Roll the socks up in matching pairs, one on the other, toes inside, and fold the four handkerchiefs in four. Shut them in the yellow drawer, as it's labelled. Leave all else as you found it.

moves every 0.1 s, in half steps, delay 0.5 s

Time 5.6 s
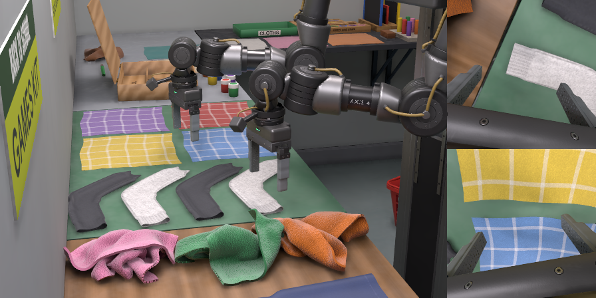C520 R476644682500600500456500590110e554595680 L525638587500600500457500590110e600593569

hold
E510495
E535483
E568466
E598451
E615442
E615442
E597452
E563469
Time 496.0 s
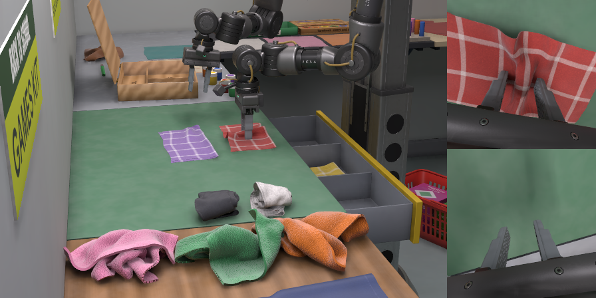C520 R482638769486599497402486483036e537592822 L518655709499600500483500599039e589595685

hold
hold
hold
L502504501500500500494
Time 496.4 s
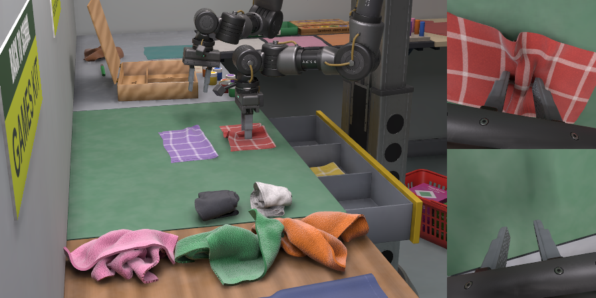C520 R482638769486599497402486483036e537592822 L518655709499600500483500599034e589595685

hold
hold
hold
L500504500500500500495
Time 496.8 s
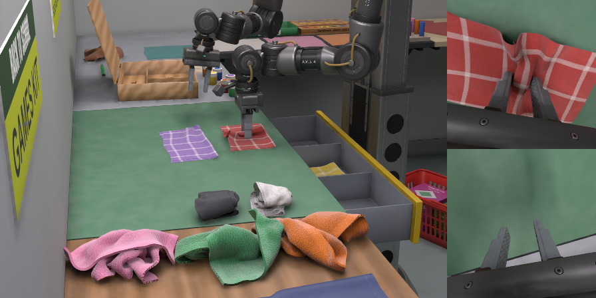C520 R482638769486599497402486483036e537592822 L518655709500600500483500599029e589595685

hold
hold
hold
L501504498500500500494
hold
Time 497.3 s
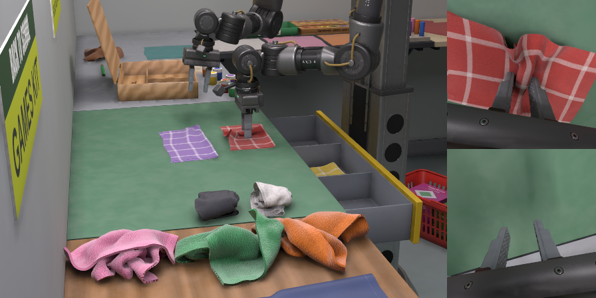C520 R482638769486599497402486483036e537592822 L518655709500600500483500599023e589595685

hold
hold
L502504501500500500494
L502504501500500500494
L501504498500500500495
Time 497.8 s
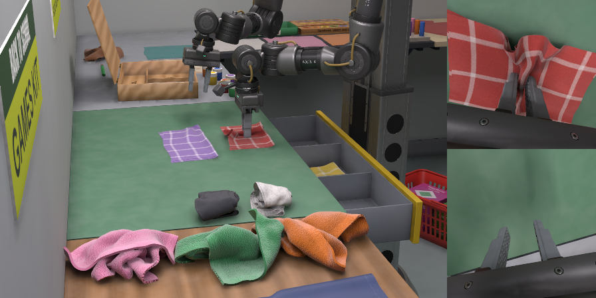C520 R482638769486599497402486483036e537592822 L518655709500600500483500599013e589595685

L501504498500500500495
L503504499500500500495
hold
hold
L501504498
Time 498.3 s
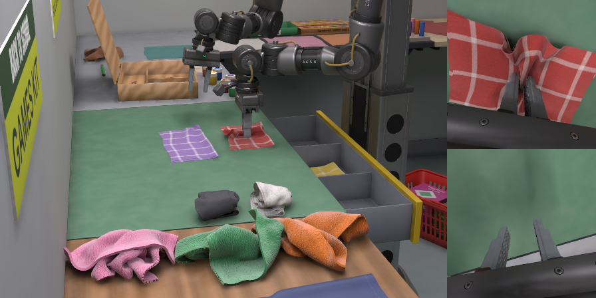C520 R482638769486599497402486483036e537592822 L518655709499600500483500599010e589595685

hold
hold
L501498498
L501492498
L501484498
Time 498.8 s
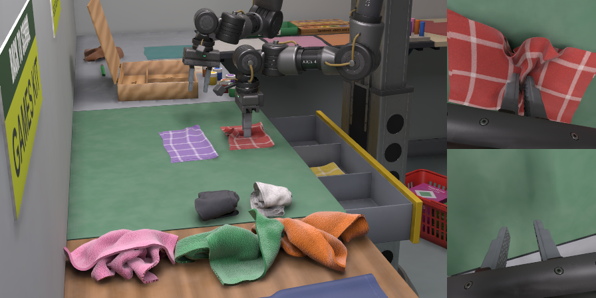C520 R482638769486599497402486483036e537592822 L518655709499600500483500599009e589595685

L500474500499500502500
L500468500
L500466500499500502500
L502466501499500504500
L499466502
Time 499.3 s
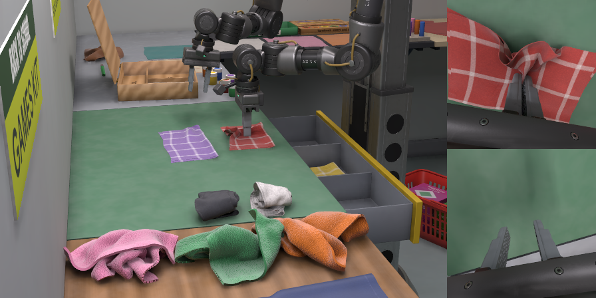C520 R482638769486599497402486483036e537592822 L518654709499600500483500599003e589595684

L502468501499500502500
L503468499501498504500
L505464498
L507462498499500504500e485494463
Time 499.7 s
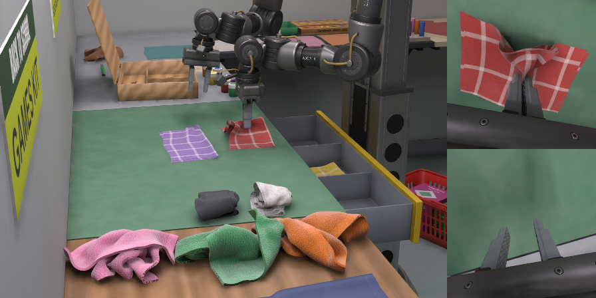C520 R482638769486599497402486483036e537592822 L518647709498600499483500599003e588595679

L509460499499500504500e482492460
L510462497500500506500e486492461
L511462498500500506500
L513464498
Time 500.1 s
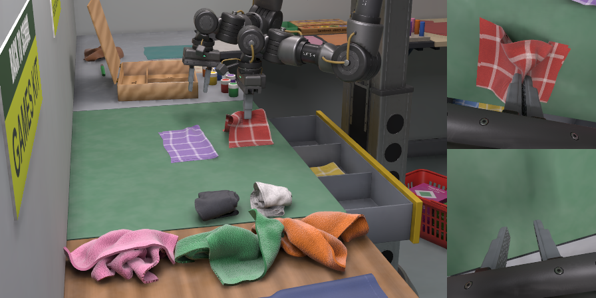C520 R482638769486599497402486483036e537592822 L518640708495600499482500598003e586594674

L516468497499500504500
L517474500499500504500
L518482498498500506500
L520488498501500504500
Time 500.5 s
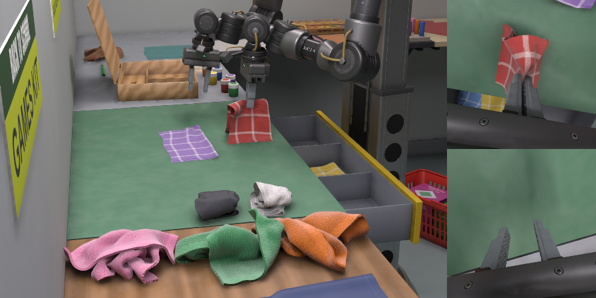C520 R482638769486599497402486483036e537592822 L520632708491600499482500598003e583593666

L527496501
L537500504501500498500
L549502504
L561504506501500496500
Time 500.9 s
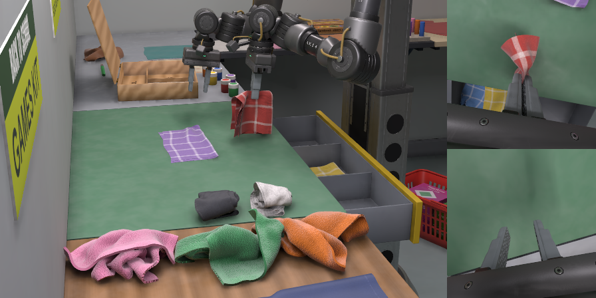C520 R482638769486599497402486483036e537592822 L523626708488599497482500598003e582591659

L573506508
L580508508
L582508509499502497500e522490467
L579510510e519490470
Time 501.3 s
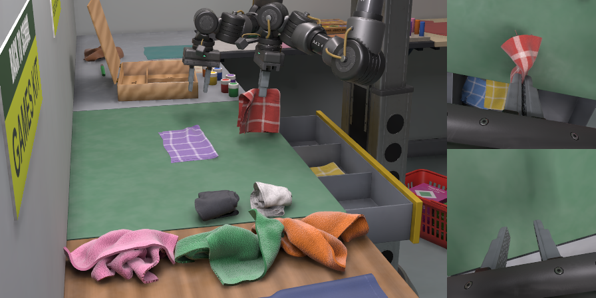C520 R482638769486599497402486483036e537592822 L530625708487599498482500598003e584590655

L575510509501500496500e519492475
L571512509
L556512509501500496500
L546514507501500496500
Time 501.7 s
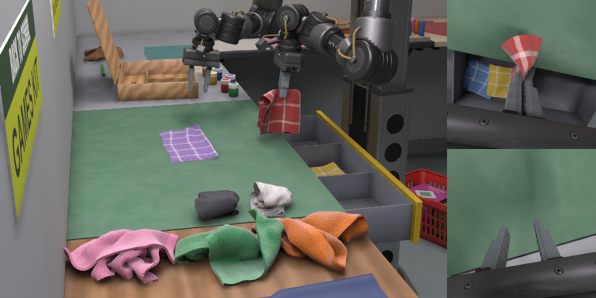C520 R482638769486599497402486483036e537592822 L545627710488599498482500598003e590589649

L534520505502500494500
L524528504502500494500
L520540505502500494500
L517550506504500495500
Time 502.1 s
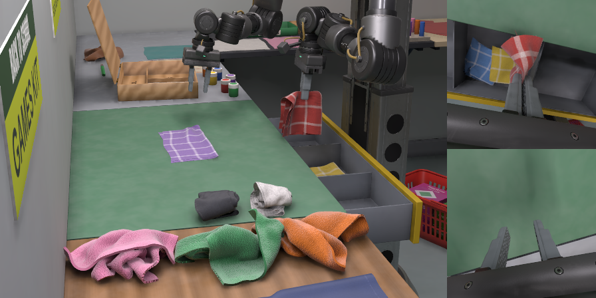C520 R482638769486599497402486483036e537592822 L560629712490599498483500598003e593588643

L517556506504500495500
L514556507504500495500
L511554506504500495500
L509548505503500497500
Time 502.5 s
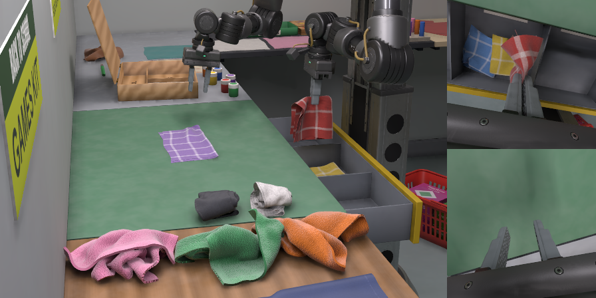C520 R482638769486599497402486483036e537592822 L566635713494600499483499598003e599588643

L507536504503500499500
L503526503501500498500
hold
L500504500
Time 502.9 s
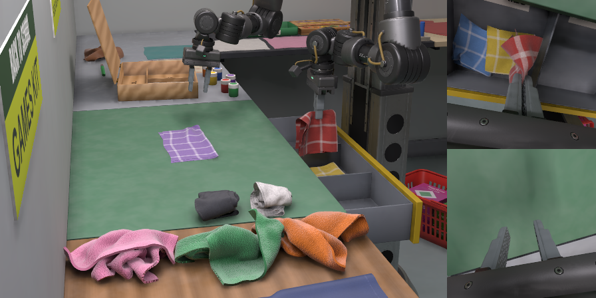C520 R482638769486599497402486483036e537592822 L569645714497600502483498598003e608589647

hold
hold
hold
hold
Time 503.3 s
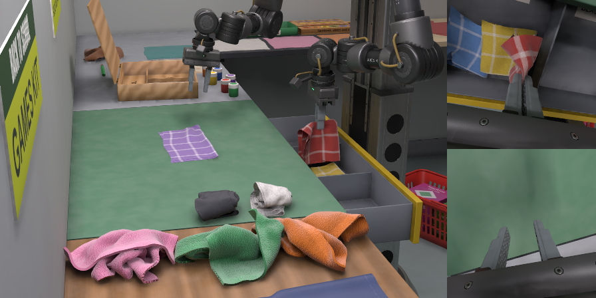C520 R482638769486599497402486483036e537592822 L570652715499600503482497598003e619590655

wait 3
Le521496507
hold
Le526496509
L500500500
Le523498512
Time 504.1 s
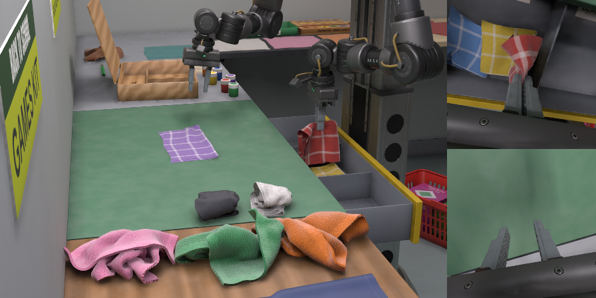C520 R482638769486599497402486483036e537592822 L570652715499600503483497598003e619590655

hold
L501504498502500501500
L501510496
L503516492502500501500
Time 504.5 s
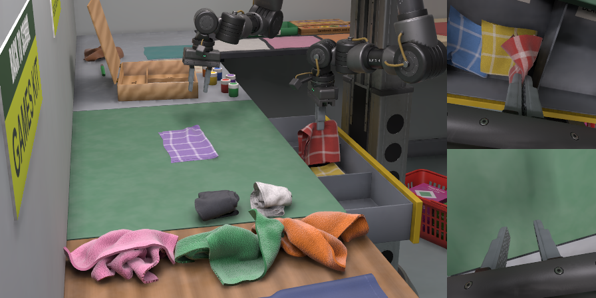C520 R482638769486599497402486483036e537592822 L570652715499600503483497598003e622590657

L503518491504500501500
L504520489
L503518486504500499500
L501516484506500500500
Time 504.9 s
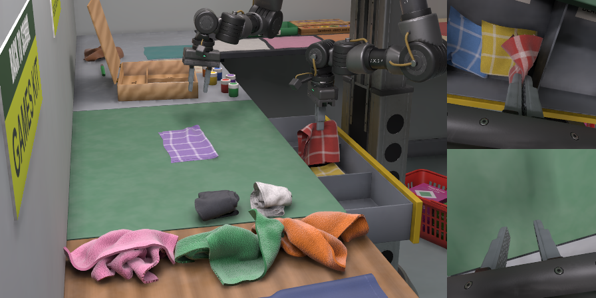C520 R482638769486599497402486483036e537592822 L570652715499600503483497598003e626589658

L505514480506500502500
L505514474506500502500
L502512469506500502500
L505512468506500502500e540486569
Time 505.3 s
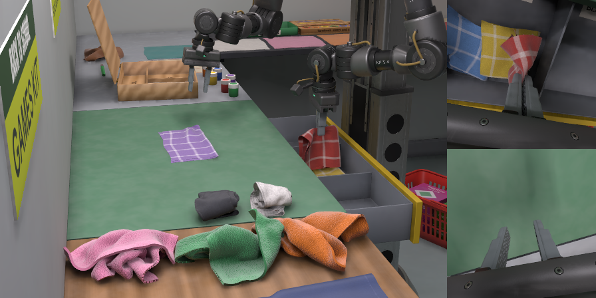C520 R482638769486599497402486483036e537592822 L571656713499600506483494598003e631588661

L505510466506500502500e528488567
L507510468506500502500e517490574
L505510468506500502500e504492573
L505512466506500502500e492496571
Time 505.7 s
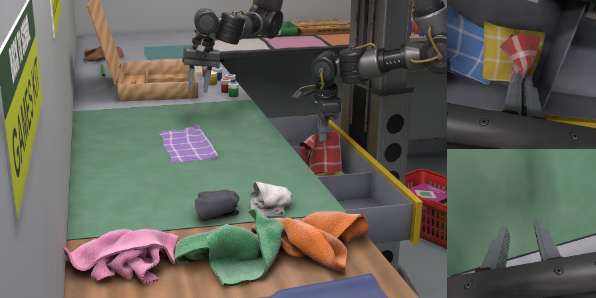C520 R482638769486599497402486483036e537592822 L571659709498600510483490598003e641586671

L506512464504500499500e482498566
L505510468504500499500e475502555
L503506472504500499500e472504543
L503506480504500501500
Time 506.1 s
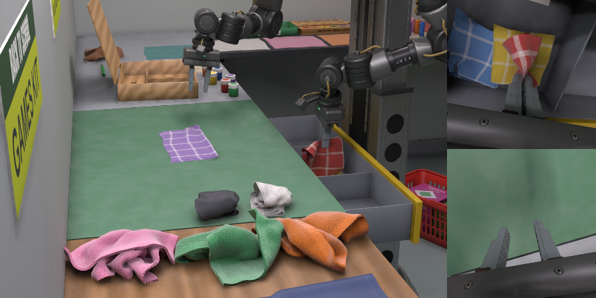C520 R482638769486599497402486483036e537592822 L573661702497599515483485597003e647584686

L503504486
hold
hold
hold
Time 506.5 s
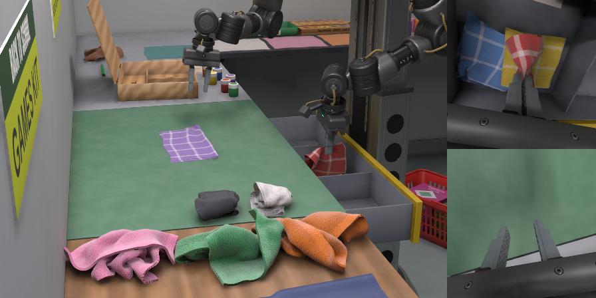C520 R482638769486599497402486483036e537592822 L574664696497598518483481597003e644583700

hold
hold
hold
hold
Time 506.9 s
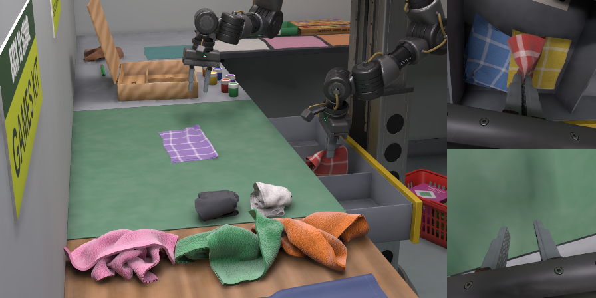C520 R482638769486599497402486483036e537592822 L574665693496598520483479596003e641584704

L502504494503500499500
L502510488504500499500
L503518480506500502500
L504524476508500503500
L507526473508500501500
L505526474508500501500
L505526479506500500500
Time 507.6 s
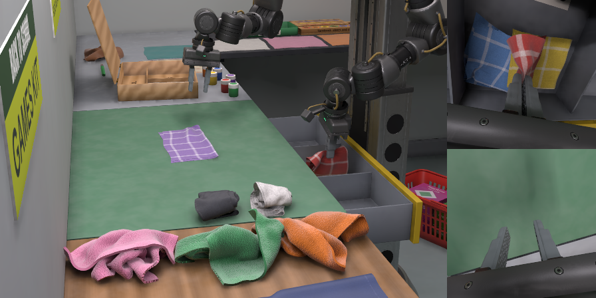C520 R482638769486599497402486483036e537592822 L575665692496598521484479596003e640584705

L505524480504500501500
L504522482504500501500
L504524482504500501500
L503522484504500499500
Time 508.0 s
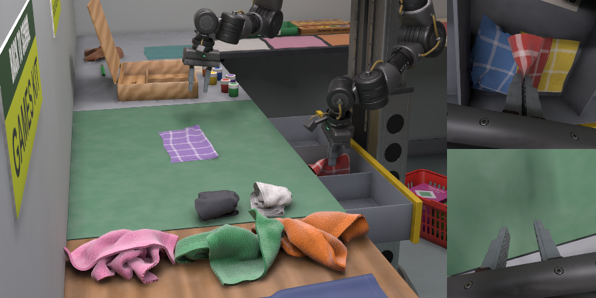C520 R482638769486599497402486483036e537592822 L575669688495597525484474595003e634586704

L503520484504500499500
L501514490
L502510494502500501500
hold
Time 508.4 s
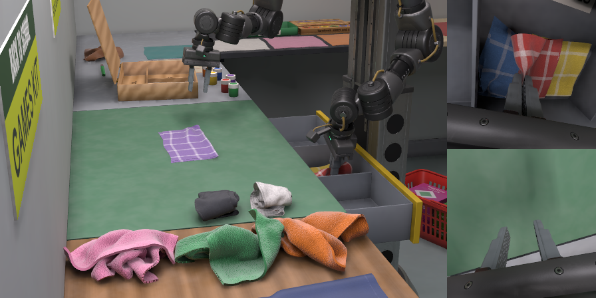C520 R482638769486599497402486483036e537592822 L576674684495596529484471594003e632588699

hold
hold
L500500500500500500507
L499500502500500500515
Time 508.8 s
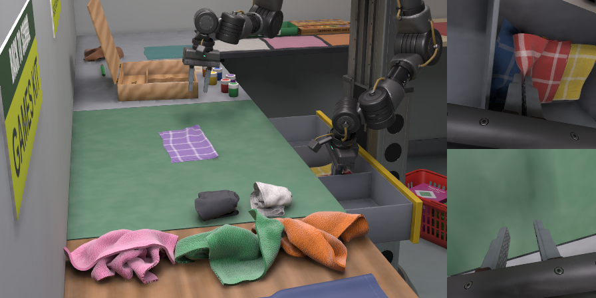C520 R482638769486599497402486483036e537592822 L577679681495595532484468593003e630590695

L499498504
L501498504500500500508
L501498504
L499496502
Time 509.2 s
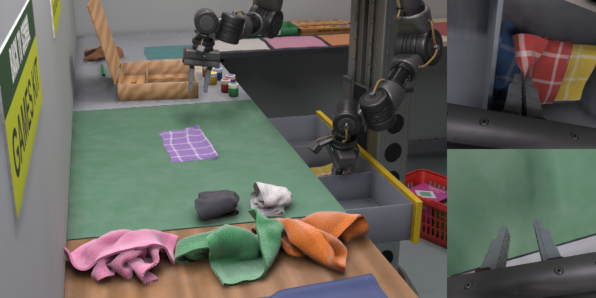C520 R482638769486599497402486483036e537592822 L577679681494595532484467593004e630590695

L500494500
L501490498498500499500
L501486498
L501480498496500499500
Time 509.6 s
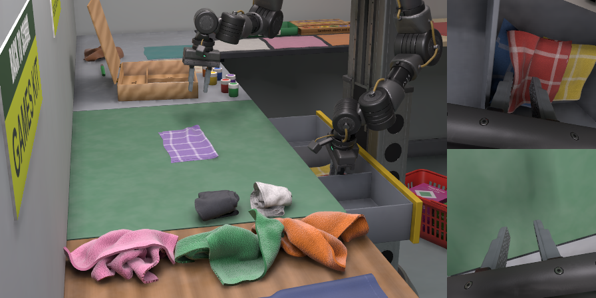C520 R482638769486599497402486483036e537592822 L577679681494595532484467593025e630590695

L501476498496500501500
L501474498494500500500
L499474496494500498500
L499474496494500498500
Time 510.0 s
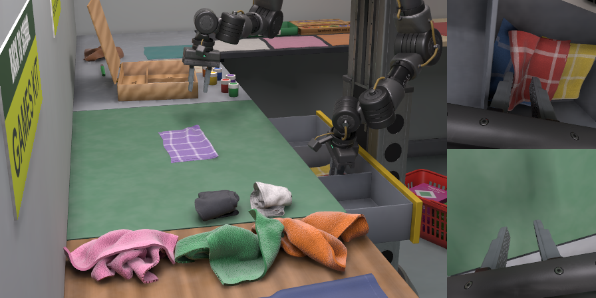C520 R482638769486599497402486483036e537592822 L577677681495595531484468593025e631590696

L499476496494500500500
L501476498494500500503
L502478501492500499500
L502480505490500499504
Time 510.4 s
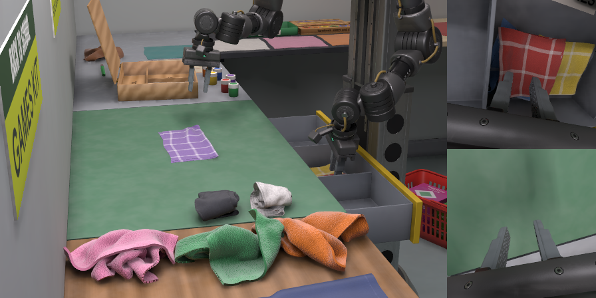C520 R482638769486599497402486483036e537592822 L577672681495596528484472594025e631589698

L502480507488500498500
L499478508487500500500
L499478510485498501500
L499480515487498502504
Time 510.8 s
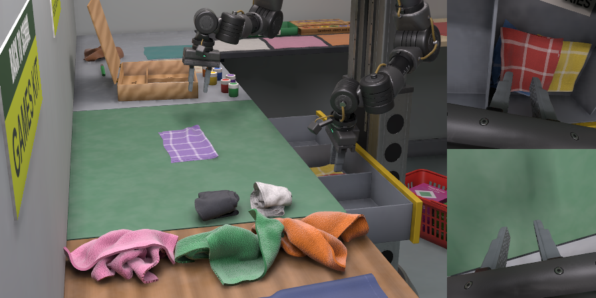C520 R482638769486599497402486483036e537592822 L577667680495597524484476596029e631588701

L499482515487500502500
L502484513489500501500e553482414
L507490511492500499500e534486425
L504494508496500501500
